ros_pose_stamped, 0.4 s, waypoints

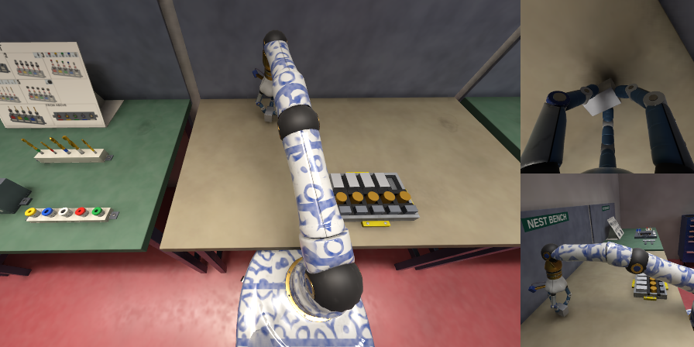R 699 110 911, 10 1 -100, 25 -97 1, 31, tips 0 -23 147, 18 11 146, -21 14 147. Base. Head 0 55. Camera 12 151 1417, 57 0 -82, 0 -100 0
pose: {position: {x: 0.6994, y: 0.1101, z: 0.9106}, orientation: {x: -0.991, y: -0.126, z: -0.048, w: 0.001}}
gripper: {position: 0.0308}
thumb: {thumb_x: 0.0000, thumb_y: -0.0232, thumb_z: 0.1474}
index: {index_x: 0.0185, index_y: 0.0108, index_z: 0.1456}
middle: {middle_x: -0.0213, middle_y: 0.0140, middle_z: 0.1471}
base: {forward: 0.0000, left: 0.0000, turn_left: 0.000}
head: {pan: 0.001, tilt: 0.962}

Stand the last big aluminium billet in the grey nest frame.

pose: {position: {x: 0.6494, y: 0.0600, z: 0.9506}, orientation: {x: -0.991, y: -0.126, z: -0.049, w: 0.001}}
gripper: {position: 0.0158}
thumb: {thumb_x: 0.0000, thumb_y: -0.0102, thumb_z: 0.1414}
index: {index_x: 0.0074, index_y: 0.0047, index_z: 0.1406}
middle: {middle_x: -0.0063, middle_y: 0.0020, middle_z: 0.1391}
base: {forward: -0.0001, left: -0.0006, turn_left: 0.000}
head: {pan: -0.002, tilt: 0.960}
